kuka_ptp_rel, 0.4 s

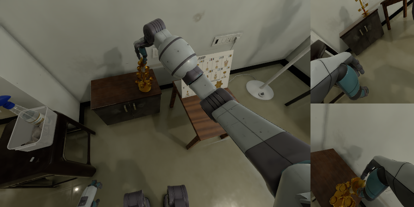R joints 84 13 -37 79 33 -74 7, 918 -2 704, 1 0 -100, 88 47 1, 17, tips 20 33 153, 25 85 155, 9 56 87. L joints -22 15 9 116 21 -23 -4, 200 339 336, -1 0 -100, -100 0 1, 45, tips 21 -25 153, 30 -91 154, 6 -91 154. Torso joints 280. Base. Head -7 58. Camera 246 -8 1214, 52 -6 -85, -12 -99 0

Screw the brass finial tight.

R: GRIP(0.2)
R: SET_thumb({thumb_x -11.3, thumb_y 12.7, thumb_z 0.4})
R: SET_index({index_x 11.4, index_y -11.8, index_z -0.2})
L: GRIP(45.6)
